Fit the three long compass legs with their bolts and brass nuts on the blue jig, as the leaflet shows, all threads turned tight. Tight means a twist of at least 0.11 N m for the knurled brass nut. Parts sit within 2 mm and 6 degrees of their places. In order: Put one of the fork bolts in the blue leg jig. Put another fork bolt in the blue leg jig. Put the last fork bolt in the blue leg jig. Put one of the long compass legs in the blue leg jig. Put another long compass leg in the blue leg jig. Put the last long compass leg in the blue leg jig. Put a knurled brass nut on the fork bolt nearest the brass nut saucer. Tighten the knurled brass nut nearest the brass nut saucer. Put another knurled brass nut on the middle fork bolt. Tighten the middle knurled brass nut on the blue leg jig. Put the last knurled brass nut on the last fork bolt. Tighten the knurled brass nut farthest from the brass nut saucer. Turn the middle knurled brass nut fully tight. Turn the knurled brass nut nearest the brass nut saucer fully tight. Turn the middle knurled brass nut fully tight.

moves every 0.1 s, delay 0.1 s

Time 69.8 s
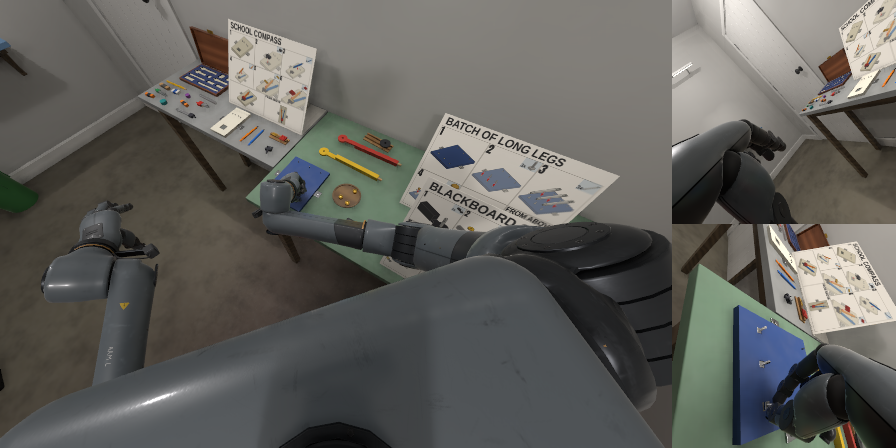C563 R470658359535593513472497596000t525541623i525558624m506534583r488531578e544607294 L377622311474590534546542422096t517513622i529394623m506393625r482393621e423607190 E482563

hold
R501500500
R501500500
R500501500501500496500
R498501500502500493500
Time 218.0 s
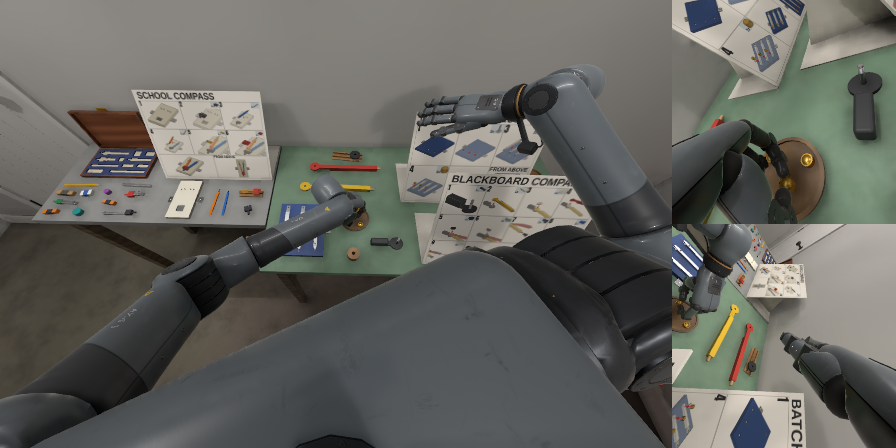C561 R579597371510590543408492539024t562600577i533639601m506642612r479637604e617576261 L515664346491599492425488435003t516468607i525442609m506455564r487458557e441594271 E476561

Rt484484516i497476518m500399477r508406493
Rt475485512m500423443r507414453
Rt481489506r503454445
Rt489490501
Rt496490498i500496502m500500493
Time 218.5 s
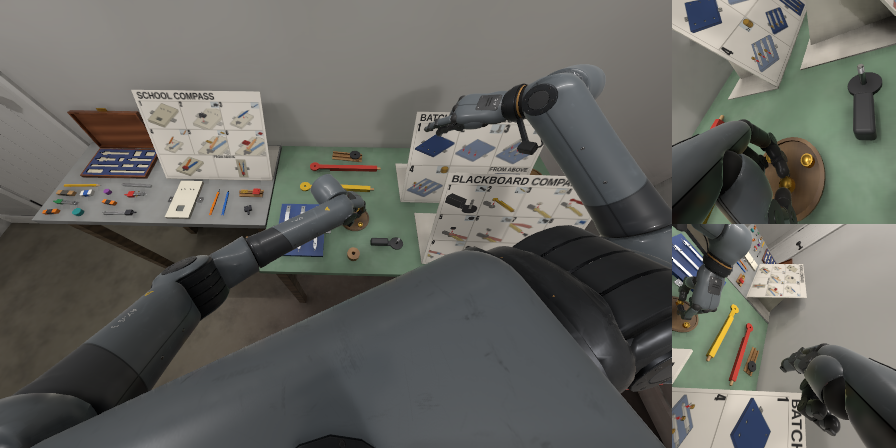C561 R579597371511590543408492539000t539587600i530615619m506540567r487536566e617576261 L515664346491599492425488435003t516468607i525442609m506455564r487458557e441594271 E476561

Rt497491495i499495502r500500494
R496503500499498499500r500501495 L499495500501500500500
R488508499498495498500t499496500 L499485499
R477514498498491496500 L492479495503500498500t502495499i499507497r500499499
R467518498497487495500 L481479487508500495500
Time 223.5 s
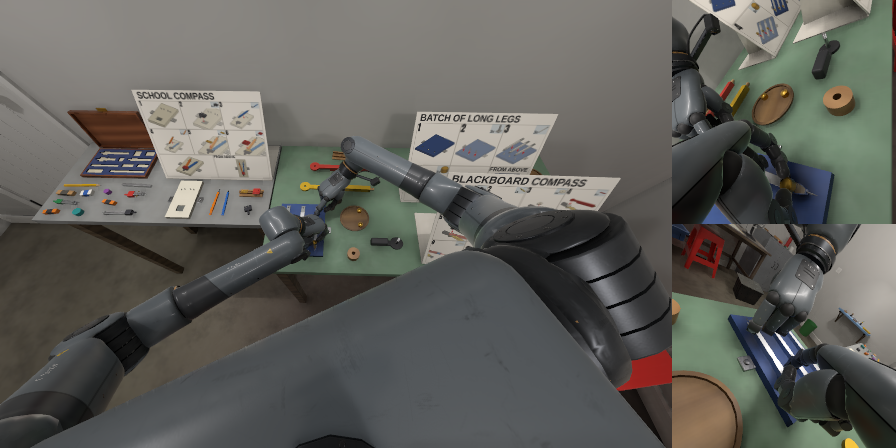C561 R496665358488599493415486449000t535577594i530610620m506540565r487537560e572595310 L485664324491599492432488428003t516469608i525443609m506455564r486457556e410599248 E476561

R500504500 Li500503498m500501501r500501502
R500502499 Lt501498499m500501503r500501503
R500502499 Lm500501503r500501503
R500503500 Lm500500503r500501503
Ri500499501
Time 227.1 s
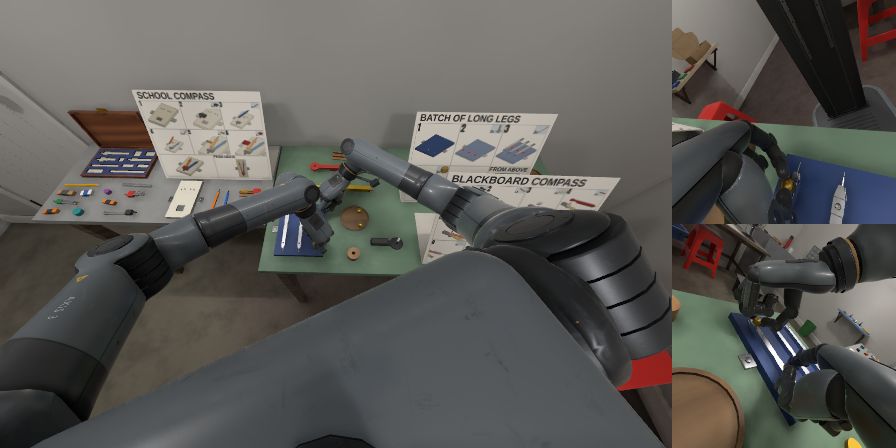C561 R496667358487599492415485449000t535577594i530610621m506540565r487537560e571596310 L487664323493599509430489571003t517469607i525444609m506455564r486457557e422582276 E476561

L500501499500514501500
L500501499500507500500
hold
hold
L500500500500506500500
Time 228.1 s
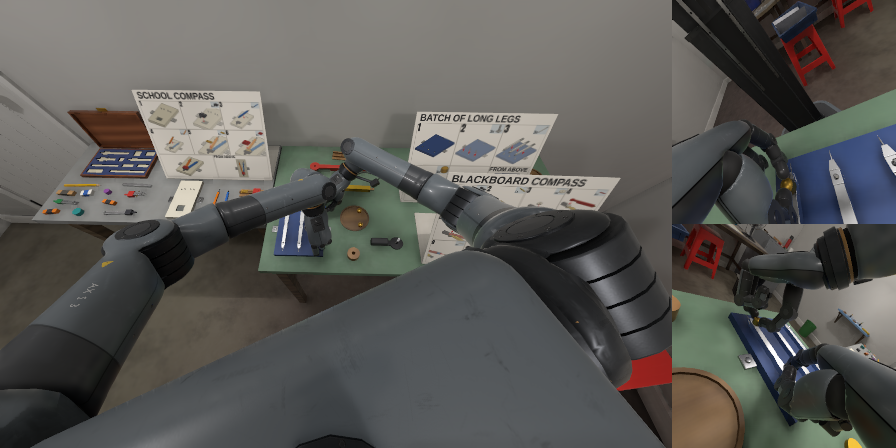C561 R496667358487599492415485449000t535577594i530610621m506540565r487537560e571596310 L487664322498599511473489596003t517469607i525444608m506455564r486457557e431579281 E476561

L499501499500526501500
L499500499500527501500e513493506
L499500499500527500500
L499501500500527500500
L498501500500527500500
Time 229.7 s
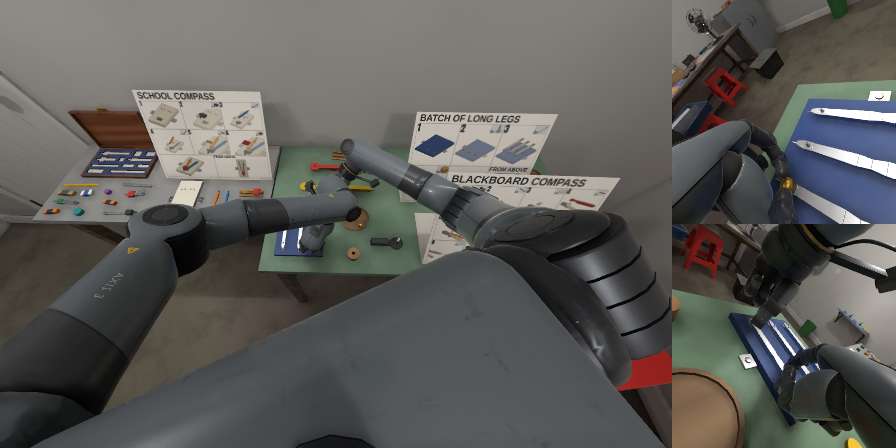C561 R496667358487599492415485449000t535577594i530610620m506540565r487537560e571596310 L486665322508599509559488580003t517469607i525443608m506455564r486457557e440575285 E476561

L500500500t500503500i500497500
Lt500503500i500496500
L499500500t500501500i500496500m500500501r500500501
L499500500500498500500i500496500m500501505r500501505
Ri500496502 L501500501498488501500t500499500m500502507
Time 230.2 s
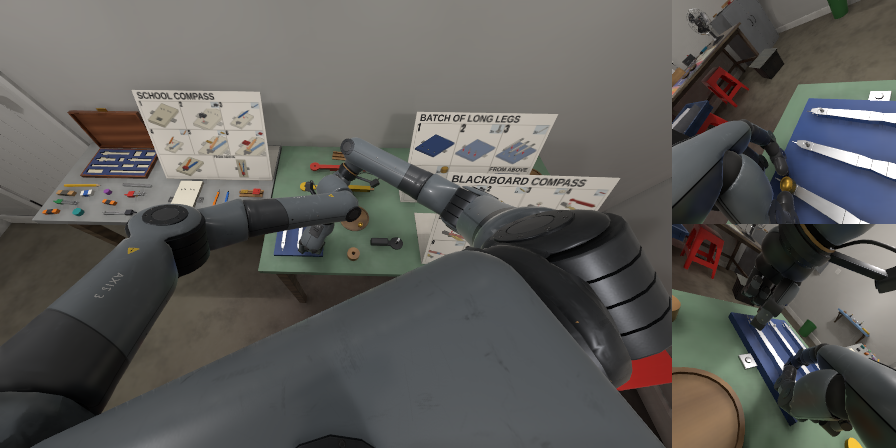C561 R496667358487599492415485449000t535577594i530610620m506540565r487537560e571596310 L486665321508599509559488580009t517472607i525438608m506455564r486457557e440575285 E476561

L502500502495475501500m500501508r500501505e509503500
L503500503494462501500m500500506r500501505
L502500504494452501500r500501504
L501500503495448501500m500500502r500501503
L500500503496447502500e478506493
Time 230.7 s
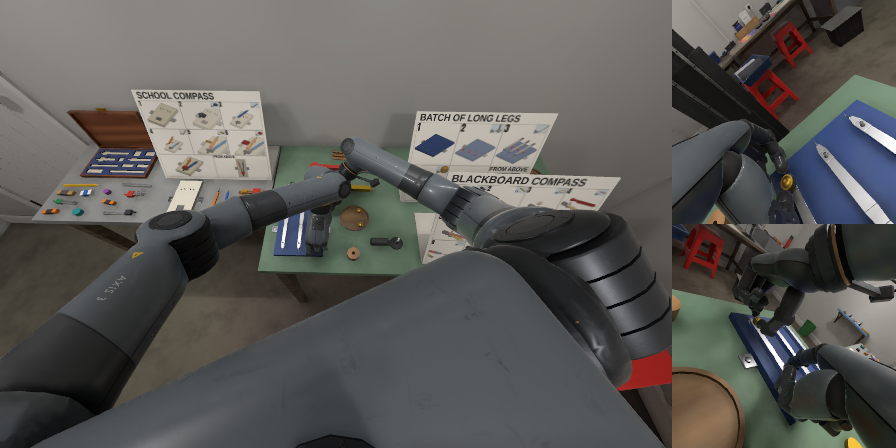C561 R495666358487599492415485449000t535577594i530610621m506540565r487537560e571596310 L487664323501600502489498599009t517471607i526436608m506456574r487459566e440578283 E476561

L499500503497447501500
L499500503499447500500
L498500503501447500500e448509477
L498500502501447499500
L498500501501447499500
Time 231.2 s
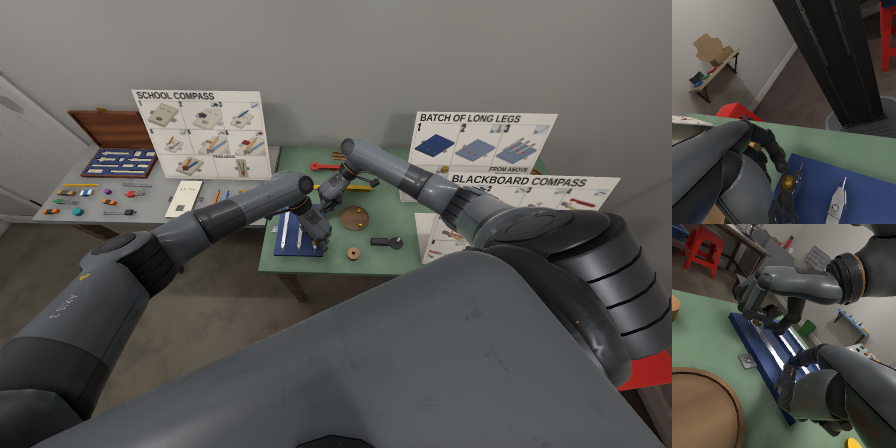C561 R496666358487599492415485449000t535577594i530610621m506540565r487537560e571596310 L487664324499600499411499545009t517471607i526436608m506456575r487460566e418583273 E476561

L497500501501448500500
L498500500501450500500
L499500499502452499500
L499500499502454499500
L500501498502455499500
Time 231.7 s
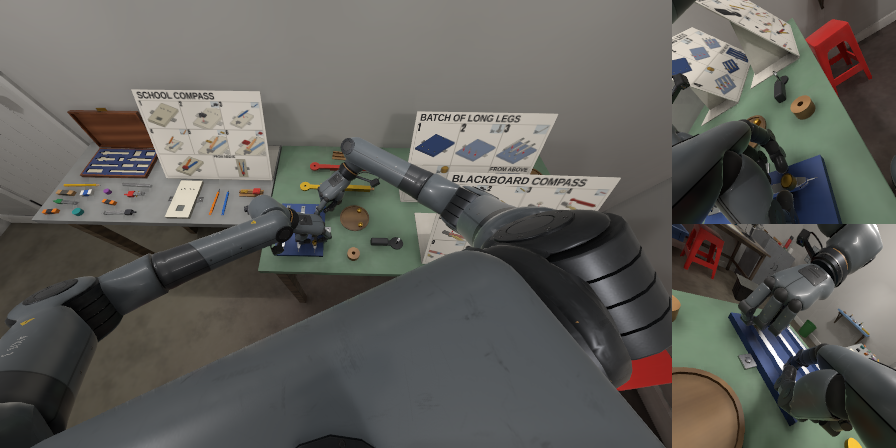C561 R496666358487599492415485449000t535577594i530610621m506540565r487537560e571596310 L485664325499600499407499463009t517471607i526436608m506456575r487460566e404586259 E476561

Ri500497501 L500502498502457500500
L500502498502463500500
L500501499502474501500
L500500500501488501500
hold
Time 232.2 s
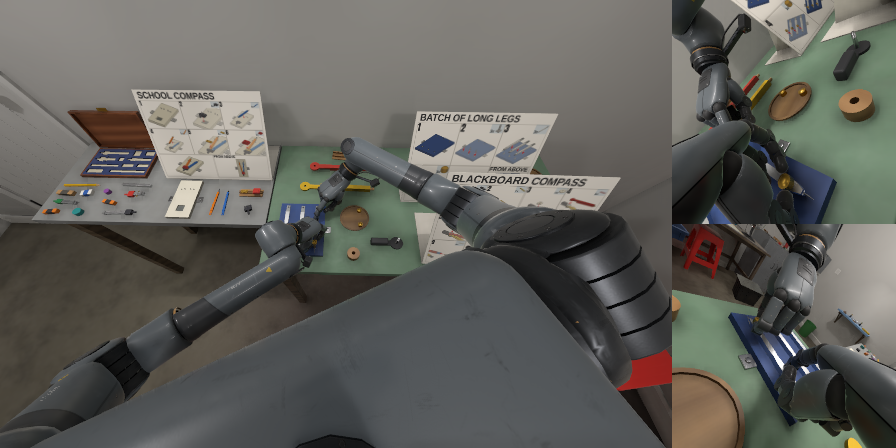C561 R496666358487599492415485449000t535577594i530610621m506540565r487537560e571596310 L485665324500600499448500415009t517471607i526436608m506456575r487460566e411604239 E476561

hold
Ri500496501
Lt500495500i500504500
hold
Li500504500
Lt500503500i500504500
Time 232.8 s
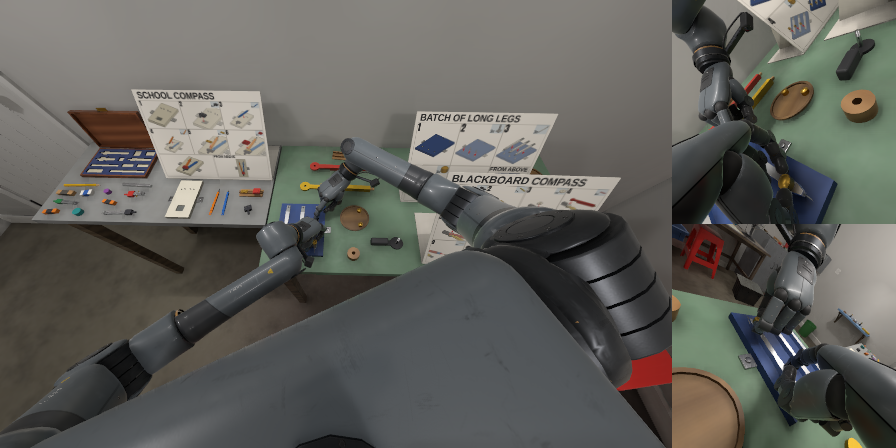C561 R496666358487599492415485449000t535577594i530610620m506540565r487537560e571596310 L485665324500600500448500415003t517468607i525439608m506456575r487460566e412605238 E476561

Li499504500
Lt501499499i500501499
Lt501495498i500503498m500500497r500500497
Lt501496499i500502498
L500500500500503500500m500500497r500500497
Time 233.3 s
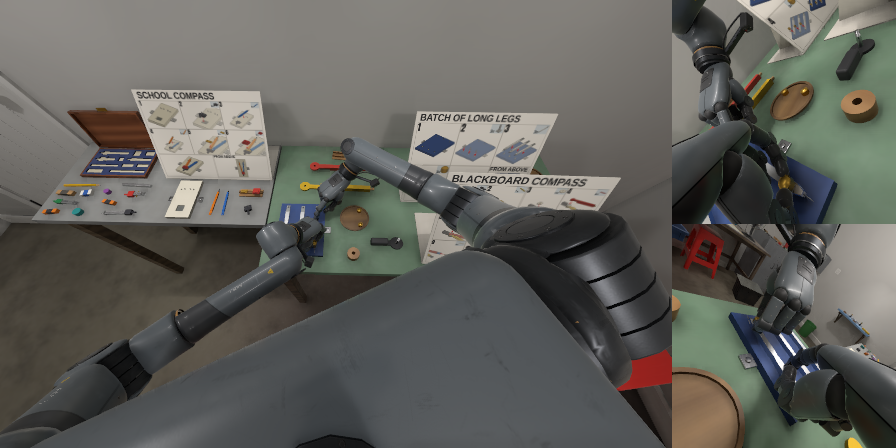C561 R496666358487599492415485449000t535577594i530610620m506540565r487537560e571596310 L485665324500600500448500415003t518468607i525442608m506456573r487459565e412605238 E476561

L501501500500510500500t500497500i500503499m500500497r500500497
Ri500497501 L502501501500519500500m500500497r500500497
L502501501500527499500t500497499m500500497r500500497
L501501501500531499500i500503499m500500497r500500497
L501501501499532500500t501496499i500504499m500500497r500499498
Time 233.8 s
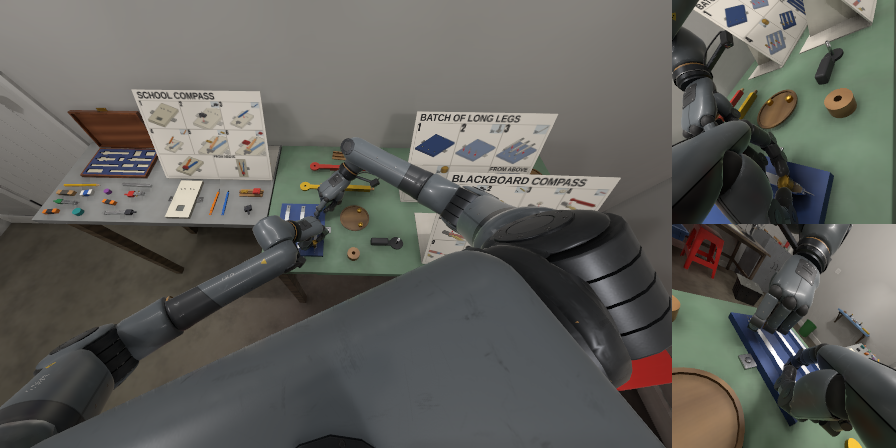C561 R496666358487599492415485449000t535577594i530610620m506540565r487537560e571596310 L485665324500600500427500431002t517468607i525442608m506456569r487459561e406598245 E476561

L501501501499533500500t501495498i500505498m500500497r500499498
L501501501499533500500t501494498r500499498
L501501501499533500500i500506497m500499498r500499498e511481529
Ri500496502 L501501500499533500500t501493498i500507497r500499499
L501501500499533499500
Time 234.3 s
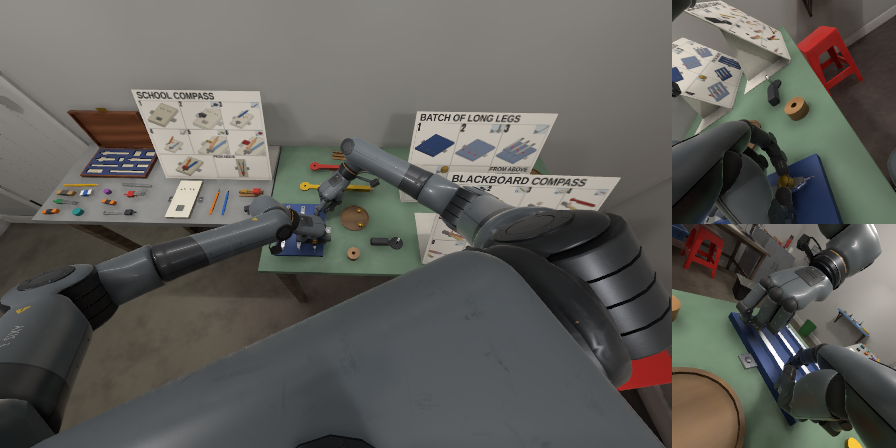C561 R496667358487599492415485449000t535577594i530610620m506540565r487537560e571596310 L486665324499600500400499491002t517468607i525442608m506456564r487458557e407581266 E476561

L501501500499534499500
L502501500499534500500m500500499
L502501500499533501500
L501501499499533501500
L501501499500533500500
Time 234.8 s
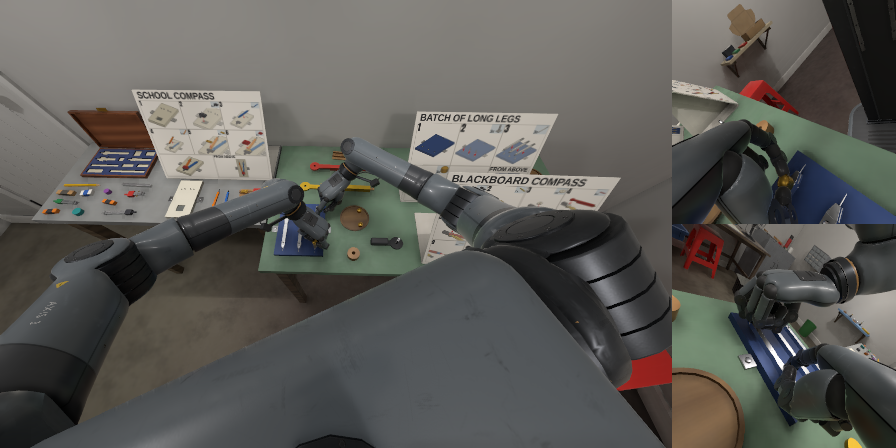C561 R496666358487599492415485449000t535577594i530610621m506540565r487537560e571596310 L487665324500600500414500550002t517467607i525442609m506455563r486457557e421581276 E476561

Ri500497501 L501501499500533500500e532494516
L501501499500533501500
L501501499499534501500
L500501499499534501500
L500501499500533501500
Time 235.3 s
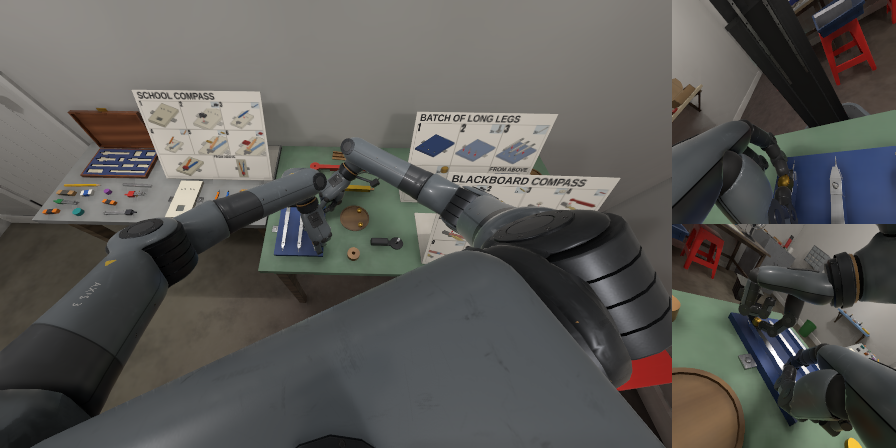C561 R496667358487599492415485449000t535577594i530610621m506540565r487537560e571596310 L487666323501600500453500588002t517467607i525442609m506455563r486457557e434579282 E476561

L500501499500533501500
L500501499500533500500
L500501499500533500500e521495503
L500501499500534501500
L500501499500534501500
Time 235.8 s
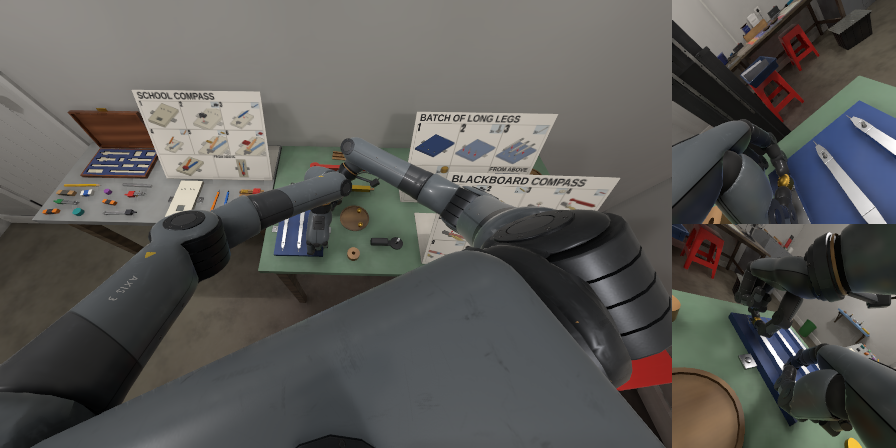C561 R496667358487599492415485449000t535577594i530610621m506540565r487537560e571596310 L487666322501600500519500598002t517467607i525442609m506455563r486457557e449577284 E476561

L499501499501530501500
L499501500501525500500
L500501500500517500500e500504498
hold
L501501500500502500500
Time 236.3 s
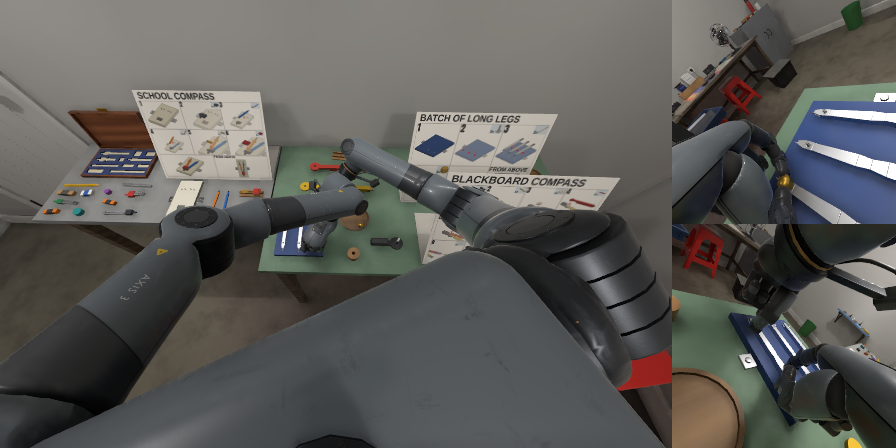C561 R496667358487599492415485449000t535577594i530610621m506540565r487537560e571596310 L486666322500600500559500581002t517467607i525442609m506455563r486457557e450577284 E476561

hold
hold
Lt501497499i500504498
Lt500499500i500501500
Lt500501500i500499500
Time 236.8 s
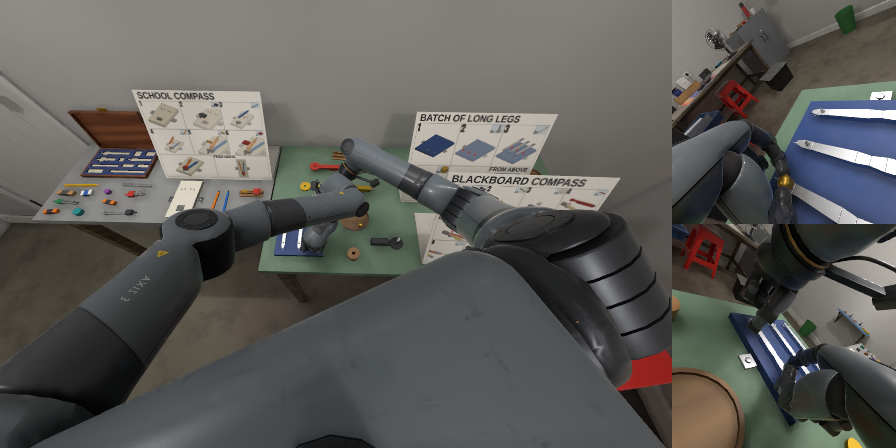C561 R496667358487599492415485449000t535577594i530610621m506540565r487537560e571596310 L486666322500600500559500580002t517467607i525442609m506455563r486457557e450577284 E476561

Lt500502500i500498500
Lt500502500i500498500
Lt500503500i500497500
hold
Lt500501500i500497500m500501502r500501502
L500499501500494500500m500500506r500501505
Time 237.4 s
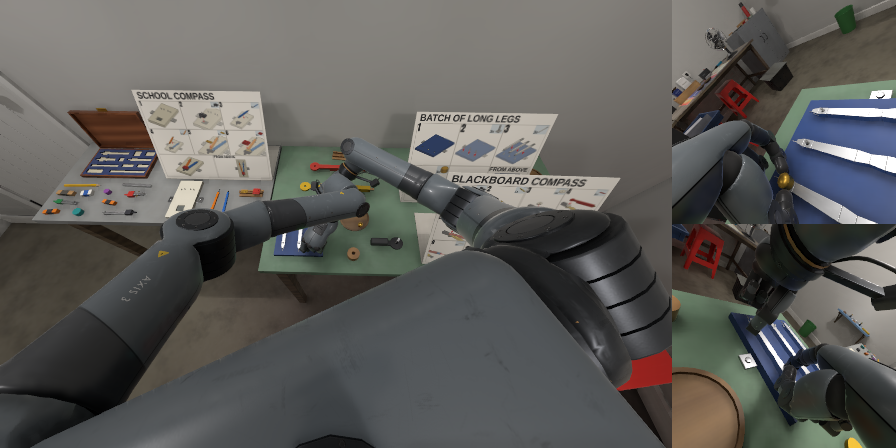C561 R496667358487599492415485449000t535577594i530610621m506540565r487537560e571596310 L486666322500600500559500580008t517471607i525438609m506455563r486457557e450577284 E476561

L500498501500483500500i500499500m500499507r500502506
L500498501500470500500m500500506r500501506
L501499502500457500500m500500505r500501505
L501499503500450500500m500501504
L500500503500447500500e469506495
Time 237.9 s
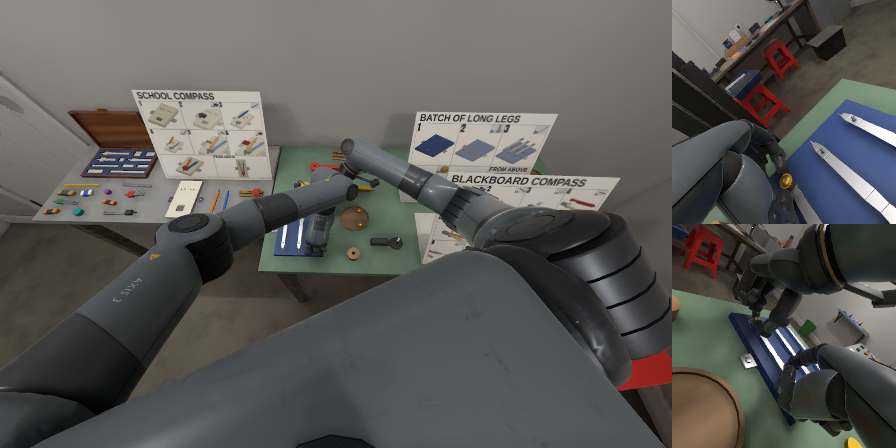C561 R496667358487599492415485449000t535577594i530610621m506540565r487537560e571596310 L487665322500600500502500600008t517471607i525436609m506456573r487460566e445580283 E476561

L499500503500447500500m500500502r500500501
L499500503500447500500
Ri500496501 L499500503500447499500e450511479
L498500502501446499500
L497500502501446499500
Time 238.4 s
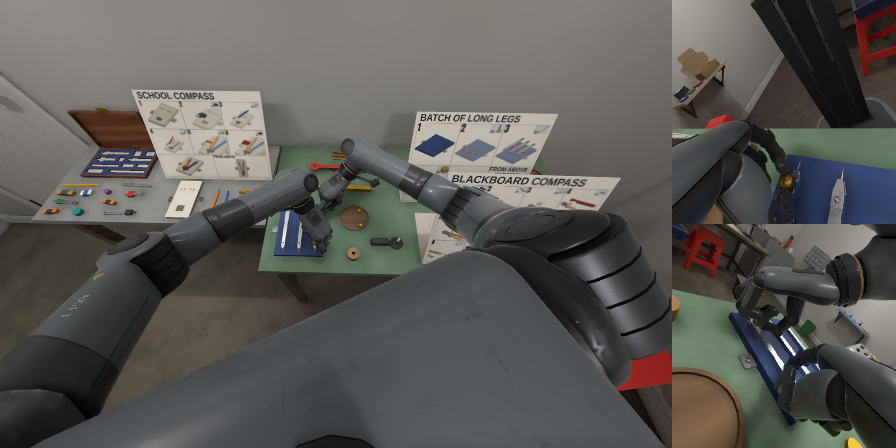C561 R496667358487599492415485449000t535577594i530610620m506540565r487537560e571596310 L487665324499600500417499556008t517471607i525436609m506456575r487460567e422584274 E476561

L497500501501447499500
L498500501501447500500
L498500500501448500500
L499500499501450499500
L500501498501451499500
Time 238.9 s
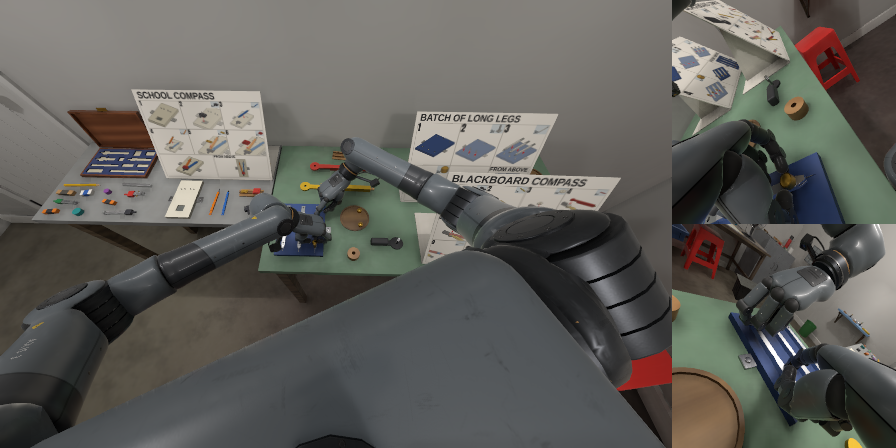C561 R496667358487599492415485449000t535577594i530610620m506540565r487537560e571596310 L485665325499600499407499462008t517471607i525436609m506456575r487460567e405592254 E476561

L500501498502453499500
Ri500496502 L500501498502460500500
L500501499502470501500
L500500500501484501500
hold
